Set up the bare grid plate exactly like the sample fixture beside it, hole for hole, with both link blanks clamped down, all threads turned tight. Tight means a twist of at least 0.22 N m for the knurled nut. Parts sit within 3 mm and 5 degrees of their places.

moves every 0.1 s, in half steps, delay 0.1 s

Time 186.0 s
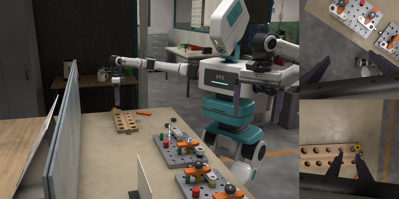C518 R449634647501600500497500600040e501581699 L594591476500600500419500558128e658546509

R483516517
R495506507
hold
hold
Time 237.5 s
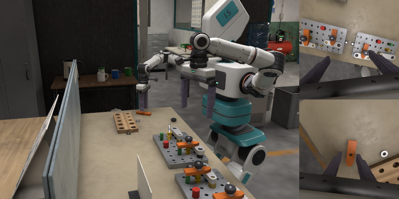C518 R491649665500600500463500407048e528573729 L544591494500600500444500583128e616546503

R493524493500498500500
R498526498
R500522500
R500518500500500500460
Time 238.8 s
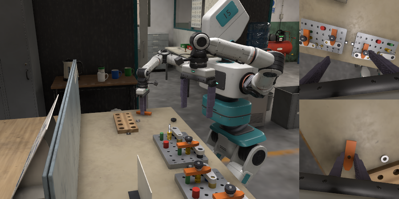C518 R491653660501600500478500402030e525571725 L544591494500600500444500583128e616546503

R526464413500414500500
R530468404500404500500e461468427
R530470402498402500500e466470425
R532470402498402500500e470478424
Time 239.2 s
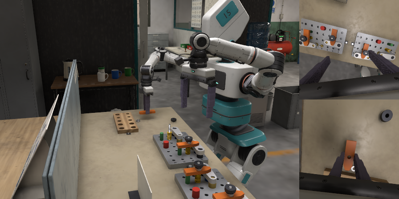C518 R497647642500600501538501408030e519566714 L544591494500600500444500583128e616546503

R532472402498402500500e473484419
R530472402498400500500e477486417
R530470402498400500500e482486414
R532470404500400500500
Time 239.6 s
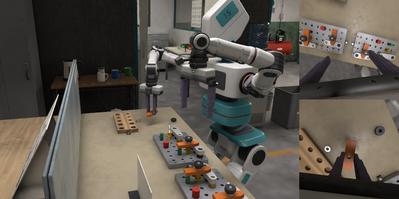C518 R504641620500600501592500460030e513562696 L544591494500600500444500583128e616546503

R532472404500400500500
R530472402498402500500
R530472402498402500500
R530470404498400500500
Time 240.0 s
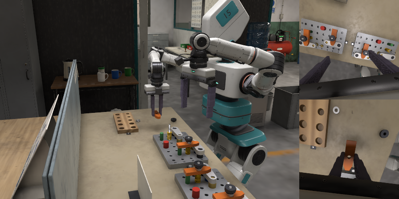C518 R511635599500600501594500534030e511561676 L544591494500600500444500583128e616546503

R532472404500400500500e516500405
R532472402500400500500e524498405
R532472402498400500500e530502406
R530474406498402502500
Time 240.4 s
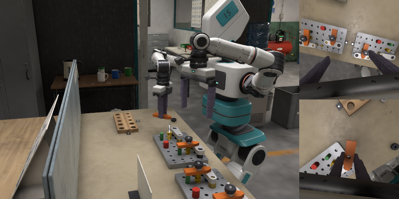C518 R518629577500600501543499590030e514562654 L544591494500600500444500583128e616546503

R527478411498410502500
R521490433498432500500
R513506458498456502500
R505508481498478502500
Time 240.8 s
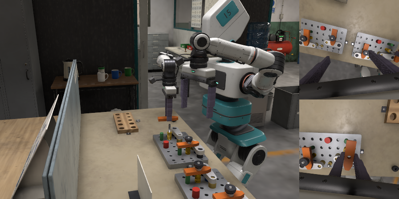C518 R524626560500600500485500599030e522564636 L544591494500600500444500583128e616546503

hold
hold
R500506498500498500500
R503514494
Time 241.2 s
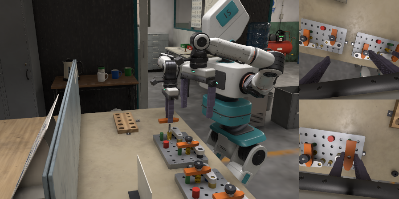C518 R524627558500600499479500598030e523565634 L544591494500600500444500583128e616546503

R503520496
R502524498
R500540500
R500554500
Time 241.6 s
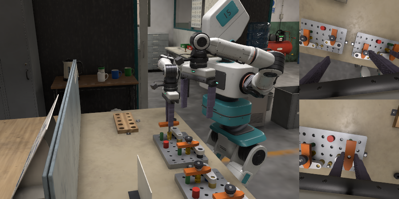C518 R525632558500600500478500598030e523567633 L544591494500600500444500583128e616546503

R500542500
R500522500
hold
hold
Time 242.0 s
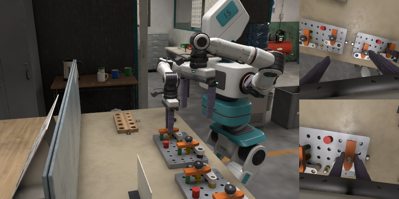C518 R524640558500600500478500598030e522572633 L544591494500600500444500583128e616546503

hold
R500502500500500500510
R500502500500500500508
hold
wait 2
